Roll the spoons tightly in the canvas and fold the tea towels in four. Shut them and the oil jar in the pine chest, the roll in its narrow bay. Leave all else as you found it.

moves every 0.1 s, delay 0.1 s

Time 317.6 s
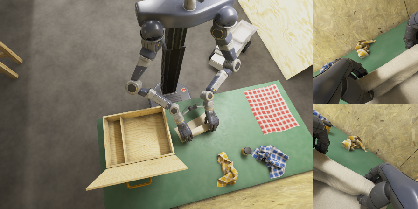C567 R558795311527593474538465414026t516526625i521566626m504568625r487569622l473566610e465740381 L593795327501593463462535586030t515475624i521431625m504431625r487437622l472434609e633749430

R499499503489500495500 L500499503490500496500e496504507
R499499502489500495500 L500499503489500495500
R499498502489500495500 L500499503489499495500
R499498502490500496500e525521542 L499499503490499496500
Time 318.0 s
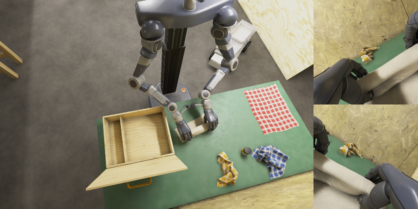C567 R558794312533586460535450421026t516526625i521566626m504568625r487569622l473566610e468751398 L593795327507585449465550579029t515475624i521431625m504431625r487437622l472434609e631751434

R499498502493500497500 L499499502493500497500
R499499501495500498500 L499499501496500498500
R500499501496500499500 L500500501497500499500
R504495500497500498500e525507517 L500500501497500499500
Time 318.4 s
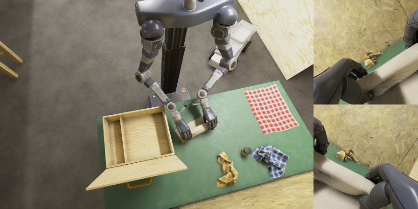C567 R558794312537579451532439428026t515526625i521566626m504568625r487569622l473566610e480759415 L593794327512579439467561572029t515475624i521431625m504431625r487437622l472434609e629752435

R504494499497500498500e528506518 L500499502497500498500
R499500503496500499500e527504521 L499499502497500498500
R495503506496500499500e521502519 L499499502496500499500
R495502504496500498500e513501512 L499500502496500499500
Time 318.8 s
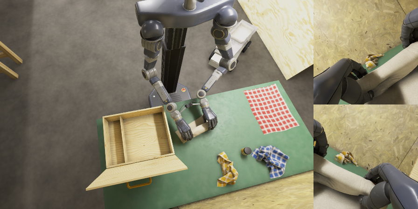C567 R559793311539576448531435430026t515526625i521566625m504568625r487569622l472566610e489760421 L593794327513576436469564570029t515475624i521431625m504431625r487437622l472434609e629752435

R496499501496501498500e507501506 L500499501496500498500
R496499500
L500499501
hold
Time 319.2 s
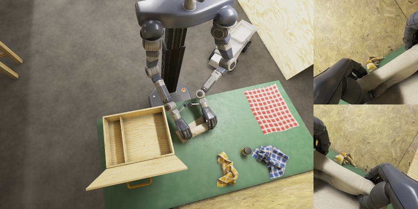C567 R558794312540572444530432433025t516527625i521566625m504568625r487569622l473566610e493761425 L593794327515572432470568566029t515475624i521431625m504431625r487437622l472434609e629752435

hold
hold
hold
R499498500
hold
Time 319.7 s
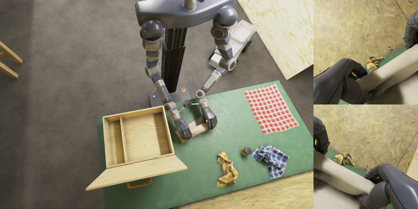C567 R557794312540572444530432433025t516527625i521566625m504568625r487569622l473566610e493761425 L593794327515572432470568566029t515475624i521431625m504431625r487437622l472434609e629752435

hold
hold
R500499501501501501500
R499498502502502502500t499500500i500501500m500501500r500501500l500502500
R499497503503502502500t499496500i500505500m500504500r500504500l500508500
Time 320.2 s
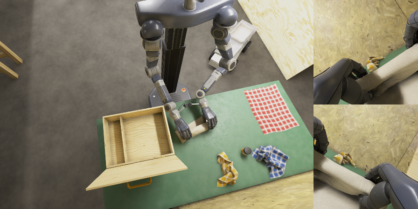C567 R557793312539573444530432433025t516527625i521566625m504568625r487569622l473566610e493761425 L593794327515572432470568567029t515475624i521431625m504431625r487437622l472434609e629752435

R499496503502502501500m500503500r500502500
R499496501502502501500t500491500i500509500m500507500r500506500l500510500e496499498
R500496502502501501500t500491499m500505500r500505500e493499496
R498498502502502502500t500492499i500505500m500505500r500505500l500505500e493500496
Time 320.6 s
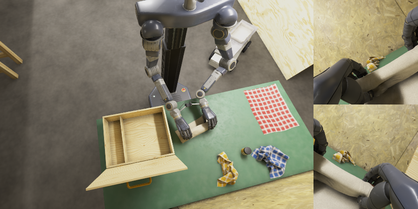C567 R557792313536575445529435430035t515522625i521572626m504572625r487572622l473574610e492761425 L593794327515572432470568567029t515475624i521431625m504431625r487437622l472434609e629752435

R499499503503502502500t500492499i500504500m500504500r500505500l500505500
R499496503503502502500t500492500i500506500m500506500r500506500l500506500
R501495503504501503500t500495500
R502495503505501503500i500506500m500506500r500506500l500505500
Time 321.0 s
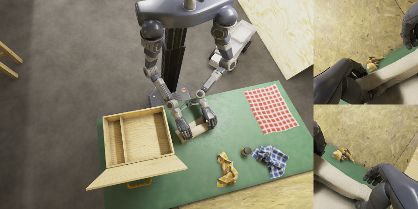C567 R557791313532579448528439426055t515510624i521580626m504580625r487581622l472583610e489760423 L593794327515572432470568567029t515475624i521431625m504431625r487437622l472434609e629752435

R502495503506501503500
R501495503506501503500t500497500i500505500m500505500r500505500l500505499
R502495503505500504500
R502495503505500504500t500495501i500505500m500505500r500505500l500504499
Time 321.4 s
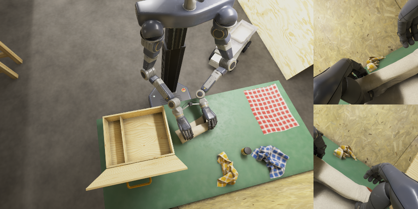C567 R557790314527584454530447421062t515508624i521585626m504585625r487586622l472587610e485760419 L593794327515572432470568567029t515475624i521431625m504431625r487437622l472434609e629752435

R502495503506501503500i500504500
R504495503506501503500m500503500r500503500l500503499
R507495503506500503500t500499500
R510496504506499503500i500501500m500502500r500501500
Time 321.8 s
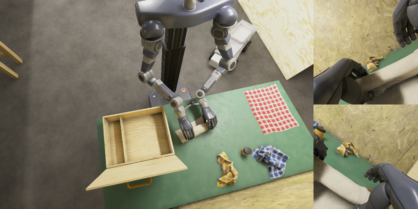C567 R559788315522589461532455416071t515503625i521590626m504590625r487590622l472592608e481759412 L593794327515572432470568567029t515475624i521431625m504431625r487437622l472434609e629752435

R511497504507498503500m500501500r500501500
R511497504507498503500t500499500i500501500m500501500r500501500l500502499
R511496504507498503500i500501500r500501500
R512496505507498503500t500499500i500502500m500501500r500501500
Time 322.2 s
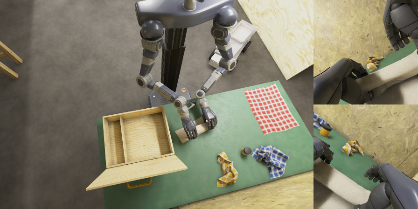C567 R564787317518594472536467413073t515502625i521591626m504591625r487592622l473591608e480755398 L593794327515572432470568567029t515475624i521431625m504431625r487437622l472434609e629752435

R512497504506499503500i500501500
R510498503506499502500
R508501503506498502500
R507503502506498502500
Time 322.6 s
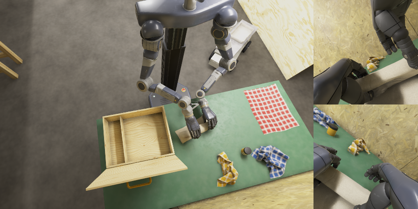C567 R568786319515597481539476411075t515502625i521592626m504592625r487592622l473591609e481752391 L593794327515572432470568567029t515475624i521431625m504431625r487437622l472434609e629752435

R506505502506499502500
R506505501506499502500
R506504501506499502500
R506504502506499501500
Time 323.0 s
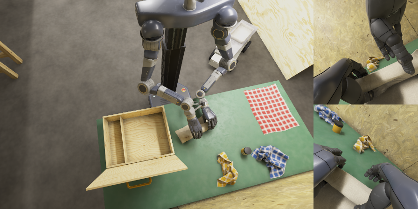C567 R571789320512599491542487410075t515502625i521592626m504592625r487592622l473591609e484749384 L593794327515572432470568567029t515475624i521431625m504431625r487437622l472434609e629752435

R506504502506499501500
R505503501505499501500
R502501501502499501500
hold
